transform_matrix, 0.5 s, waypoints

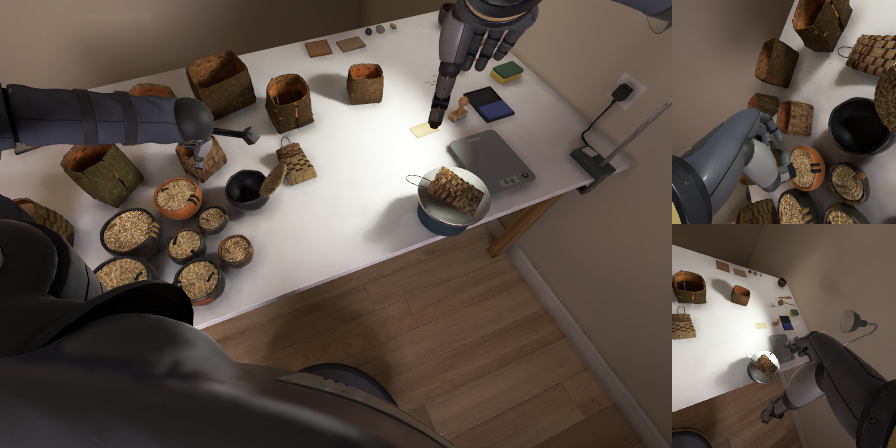R 476 37 501, 0 0 -100, 100 0 0, 96, tips 15 -12 123, 21 106 124, 4 106 125, -13 107 122, -28 104 102. L 446 510 192, -22 29 -93, -85 -53 3, 7, tips 18 -31 107, 18 -63 108, 6 -43 74, -10 -40 66, -22 -39 60. Camera 111 27 752, 46 20 -86, 40 -92 0
right matrix: 0.000 1.000 -0.001 0.476 1.000 0.000 0.001 0.037 0.001 -0.001 -1.000 0.501; gripper: 0.096; thumb: 0.015 -0.012 0.123; index: 0.021 0.106 0.124; middle: 0.004 0.106 0.125; ring: -0.013 0.107 0.122; little: -0.028 0.104 0.102
left matrix: 0.486 -0.846 -0.221 0.446 -0.793 -0.532 0.295 0.510 -0.367 0.032 -0.930 0.192; gripper: 0.007; thumb: 0.018 -0.031 0.107; index: 0.018 -0.063 0.108; middle: 0.006 -0.043 0.074; ring: -0.010 -0.040 0.066; little: -0.022 -0.039 0.060

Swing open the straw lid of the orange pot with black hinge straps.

right matrix: 0.000 1.000 -0.001 0.477 1.000 0.000 0.000 0.037 0.000 -0.001 -1.000 0.501
left matrix: 0.674 -0.735 -0.074 0.408 -0.730 -0.678 0.087 0.614 -0.114 -0.004 -0.993 0.176; middle: 0.007 -0.043 0.074; ring: -0.010 -0.041 0.065
